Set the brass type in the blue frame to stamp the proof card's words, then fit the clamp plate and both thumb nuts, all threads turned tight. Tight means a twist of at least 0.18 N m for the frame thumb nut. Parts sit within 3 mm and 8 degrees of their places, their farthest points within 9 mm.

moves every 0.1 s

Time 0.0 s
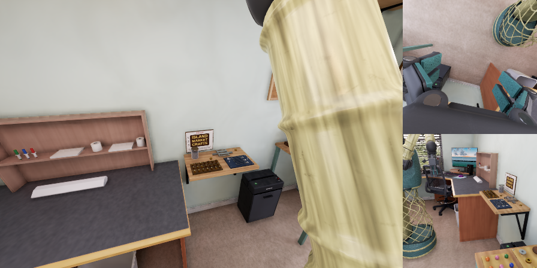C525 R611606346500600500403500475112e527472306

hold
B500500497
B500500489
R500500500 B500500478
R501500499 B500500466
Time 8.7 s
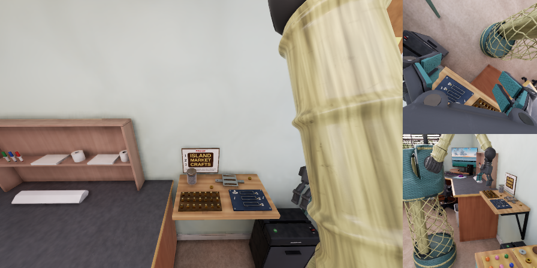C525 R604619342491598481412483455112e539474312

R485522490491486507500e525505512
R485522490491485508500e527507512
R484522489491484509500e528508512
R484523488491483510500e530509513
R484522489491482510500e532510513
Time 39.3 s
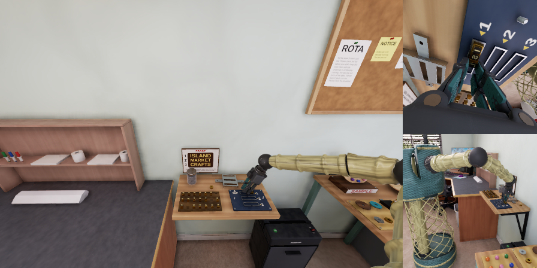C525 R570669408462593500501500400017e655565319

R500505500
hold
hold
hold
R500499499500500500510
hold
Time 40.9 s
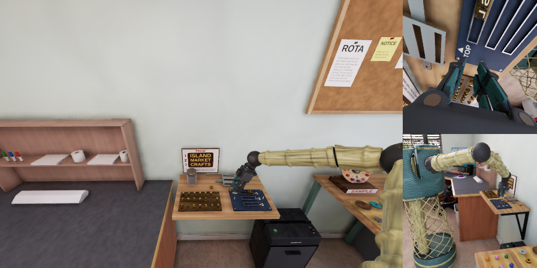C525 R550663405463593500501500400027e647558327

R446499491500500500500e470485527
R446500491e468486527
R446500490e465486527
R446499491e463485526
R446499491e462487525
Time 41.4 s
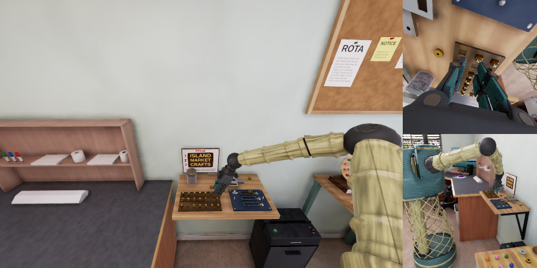C525 R520663400463593499501500400027e628549342

R447500491e461489524
R451503491e461491522
R457505493e465494519
R467507494
R477506496
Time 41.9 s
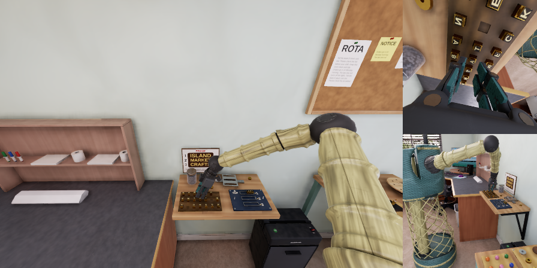C525 R496665396463593499501500400027e608545354

R488505498
R496502499
hold
hold
hold
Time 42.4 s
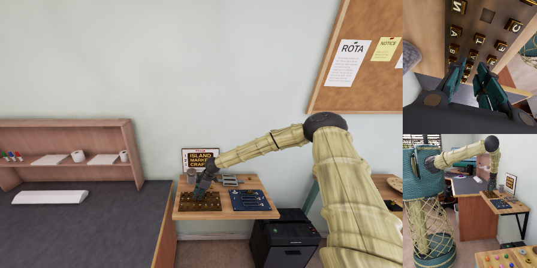C525 R493666395463593499501500400027e605545355

R499505500
R499509500
R500511500
R500510500
R500508500501500500500
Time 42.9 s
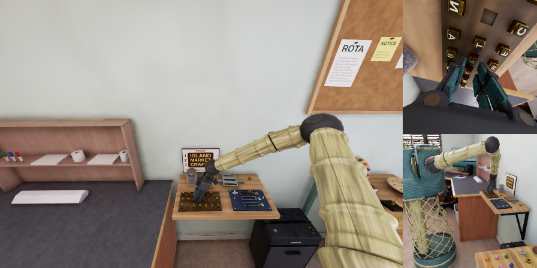C525 R493671395463593499501500400027e603546357

R500505500
hold
hold
R500500500
hold
R499500500500500500482
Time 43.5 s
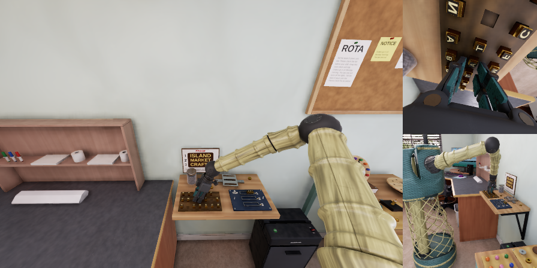C525 R493672396462593500501500400026e603547357

hold
hold
R500500499
R500498499
R500492500e505500498
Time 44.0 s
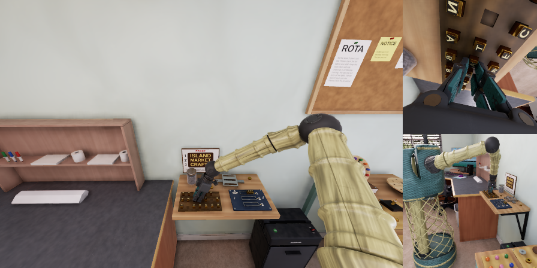C525 R493672395462593500501500400017e603546357

R502484500
R511477502
R523474504
R537481506
R547491509e542510478
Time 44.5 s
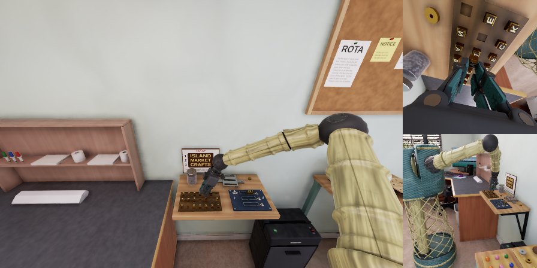C525 R505662398462593500501501400017e615544350

R551498510e543516477
R552499510e540516476
R552499509
R551500509
R552501510
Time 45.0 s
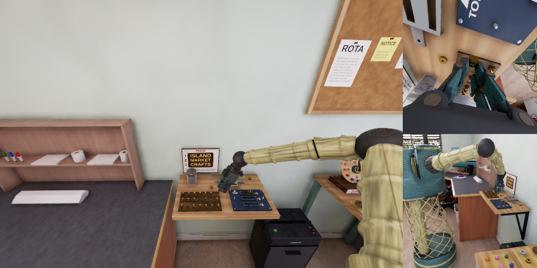C525 R534661403462593500501501400017e636552336

R552500510e530516475
R551501509e528517476
R550503509e524516478
R543508507
R535512504
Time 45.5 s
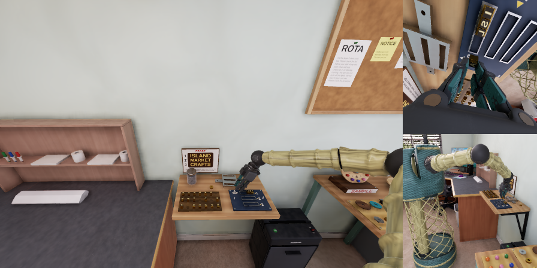C525 R560664408462593500501500400017e651561323

R524513502
R514511501
R505505500
hold
hold
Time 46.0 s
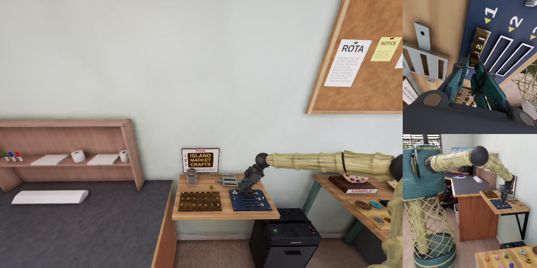C525 R566667408463593500501501400017e653563320

hold
R501502500499500500500
R502503500
R502503499
R501502499
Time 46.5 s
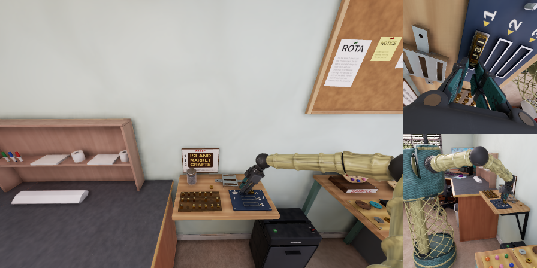C525 R567669408463593499501500400017e653563321

R500501500
R499501501
R499501500
R500501498
R500502498
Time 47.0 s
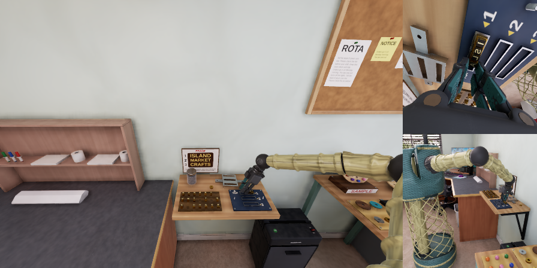C525 R567670408462593500501500400017e653564321

R500504500
R499504500
hold
hold
R500501499500500500510
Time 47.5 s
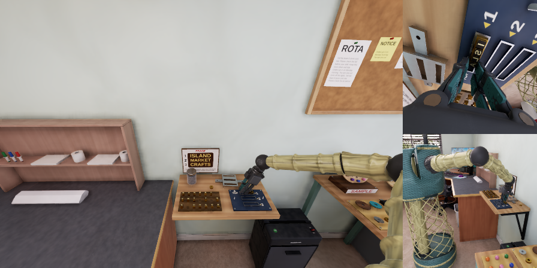C525 R567671408463593500501500400017e653564321

hold
hold
hold
R498495500
R497487500
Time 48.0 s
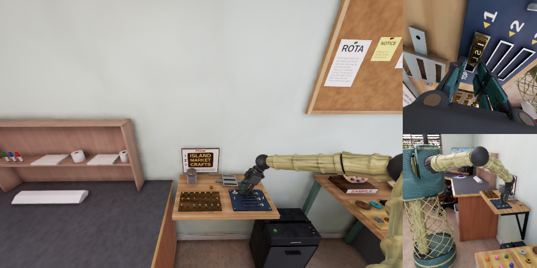C525 R567670408463593500501500400027e653564321

R489482499
R474481499e493492507
R459485499
R450493499
R446498498
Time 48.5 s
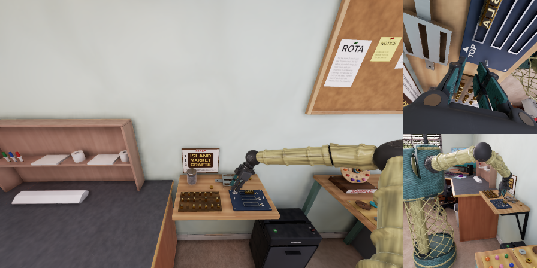C525 R548663408463593499501500400027e646558328

R445499497e468488529
R445499498
R445501499
R448503499
R455505498e469496522
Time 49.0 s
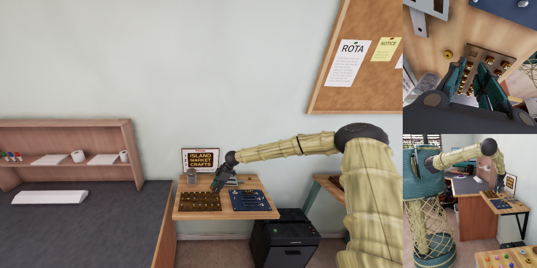C525 R519664407463593499501499400027e626550344

R465506498
R477506499
R488504500
R495502500
hold
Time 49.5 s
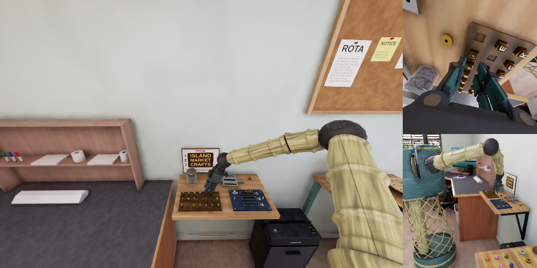C525 R510667407463593499501500400027e617550350

R500499499
hold
hold
R500505500
R501510500
R500512500
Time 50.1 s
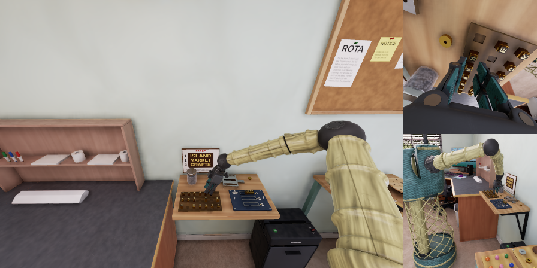C525 R510668407462593499501500400027e617551351

R500510500
R500508499
R499505499
R499502500
hold
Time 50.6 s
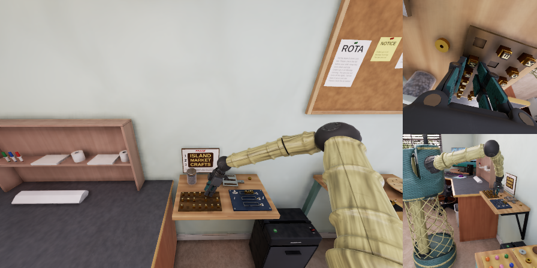C525 R510672407462593499501500400027e616553352

hold
hold
R500500499500500500482
hold
hold
R499499500
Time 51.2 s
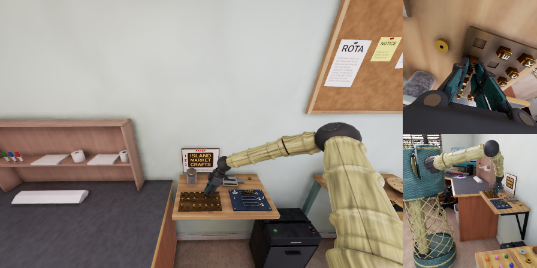C525 R510673407462593499501500400017e616553352

R499495500
R500488500
R507480500e512495491
R518474500
R532477500
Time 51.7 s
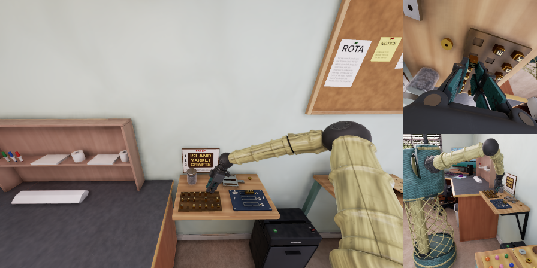C525 R514665407462593500501500400017e621550348

R545487501
R552496501e540512472
R553499501
R554500501
R553501501
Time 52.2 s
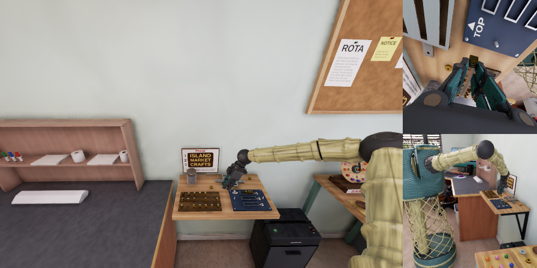C525 R541661407462593500501500400017e641555332

R548505501e528516475
R541511501
R531514501
R519513501
R509508499
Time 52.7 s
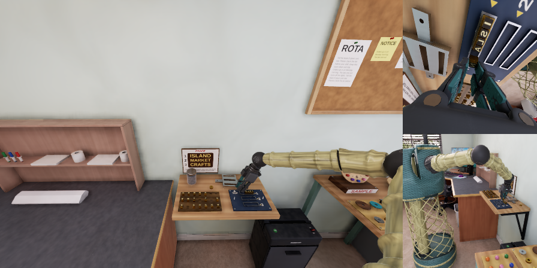C525 R561667408462593499501500400017e651562323

R503503499
hold
R499499500
hold
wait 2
R498499500
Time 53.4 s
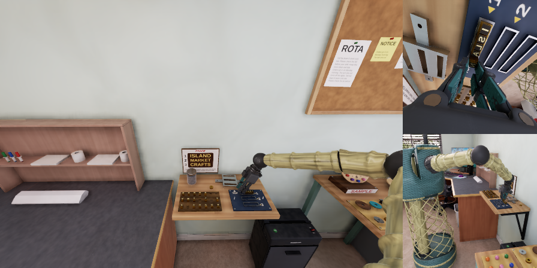C525 R563668408463593499501500400017e651562323

hold
hold
R500499499
hold
hold
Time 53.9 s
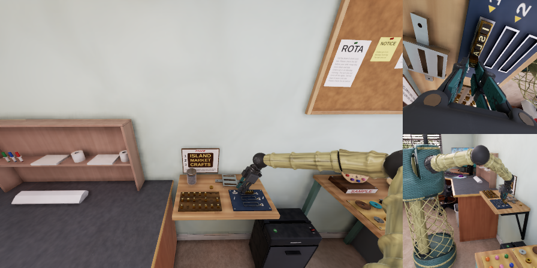C525 R562668408462593500501500400017e651562323

R501501500
R503503499
R503503499
R501502500
R500501501
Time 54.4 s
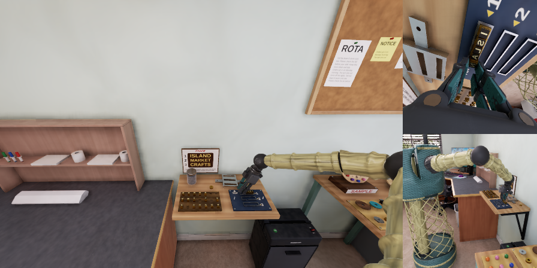C525 R564669408462593499501500400017e651563323

hold
R499500499
R499501497
R500503498
R500505500
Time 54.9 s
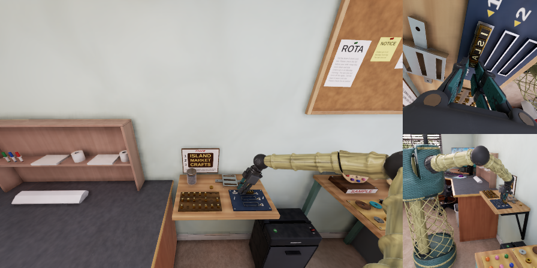C525 R564670408463593500501500400017e651563323

R499505500500500500500
hold
R500500499
hold
R500500500500500500510
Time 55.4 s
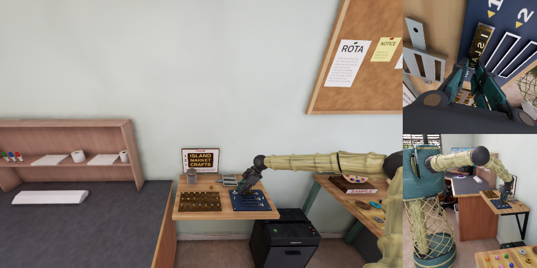C525 R564671408462593500501500400017e651563323

hold
hold
hold
R499498499
R498491499
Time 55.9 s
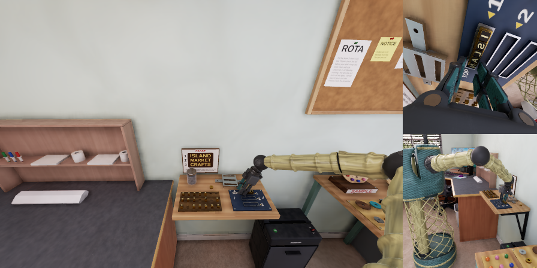C525 R564671408462593500501500400027e651563323

R496484499499501499500
R485480498496510497500
R473480497493520495500e484477512
R466486496491528492500e474471520
R464495496490532491500
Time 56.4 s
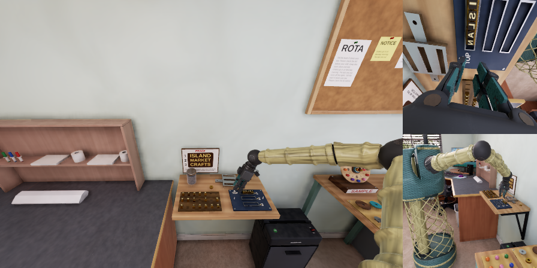C525 R554662407469595500474492404027e645554327

R465499497490535490500
R468501496491537491500
R471501496493537491500e451465524
R472501495494539490500e447466523
R473501494495540490500
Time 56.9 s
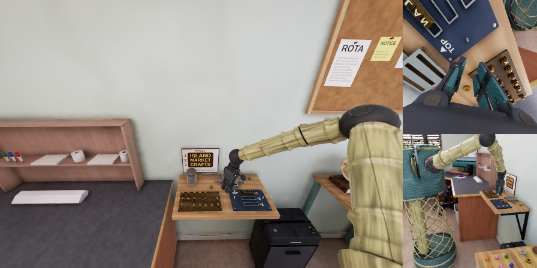C525 R537663405486599501417489445027e618533342

R473500493496540490500
R474499492498541490500e433466514
R474499491500542490500e429467510
R473499489501543490500e423469507
R472498488503543490500e420471502
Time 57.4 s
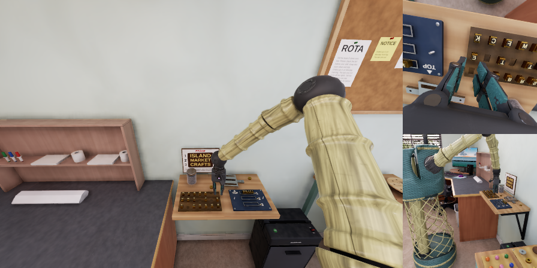C525 R523663400505600501402505521027e580515350

R473497486504542490500e420475497
R472497485506540490500e419479493
R472497485507538491500
R471498484508537491500
R469499483509536491500
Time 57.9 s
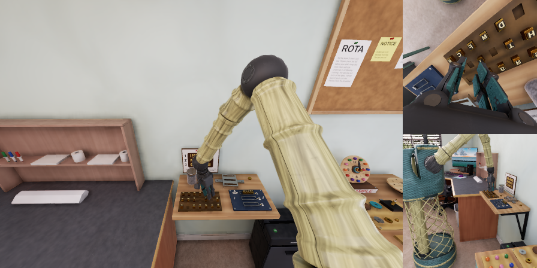C525 R508663392524597501445513583027e536504346

R467501483509534492500e426499481
R466505483510532492500e431505481
R470508485509527493500
R478509489506517496500
R487507494504509498500
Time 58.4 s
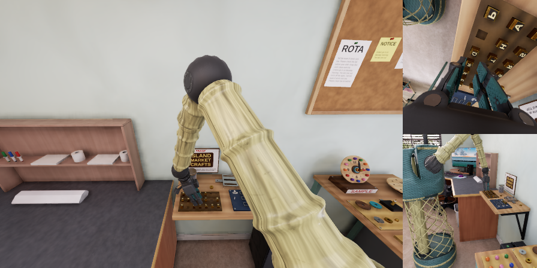C525 R493666385537593500496501600027e502506336

R495503498
R498501499
R500500500
hold
hold
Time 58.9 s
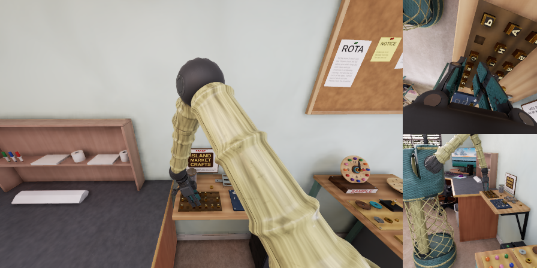C525 R491666384538593501499500600027e498507336

hold
R501500499
hold
R501500500
hold
hold
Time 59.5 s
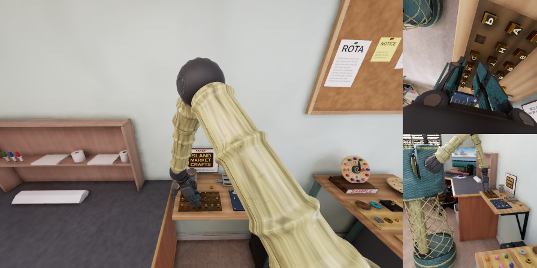C525 R491667384537593501499500600027e498507336

R502500501
R503502501
R502506501
R501509500
R500511500
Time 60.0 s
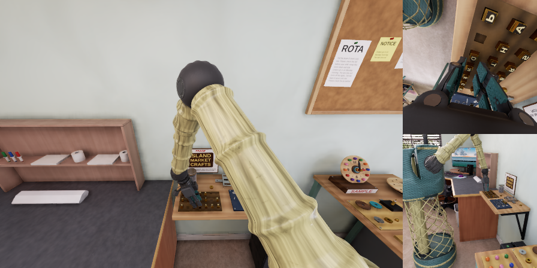C525 R492669384538593501499500600027e498509337

R500511500e498509506
R500509499
R500506499500501500500
hold
hold
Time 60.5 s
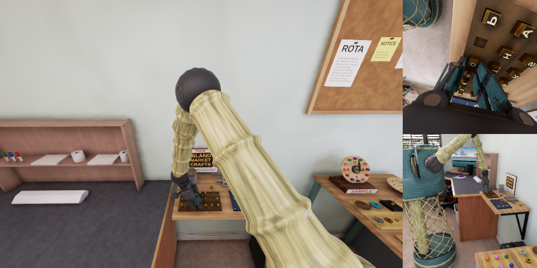C525 R492673384538593500499500600027e497512339

R500500500
hold
R500500500500500500482
hold
hold
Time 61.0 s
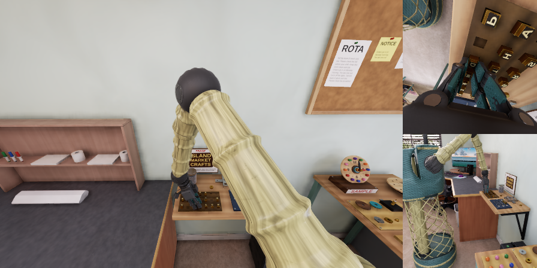C525 R492673384538593500499500600017e497512339

hold
R500499500
R500492500
R501484500500498500500
R507476503497492502500
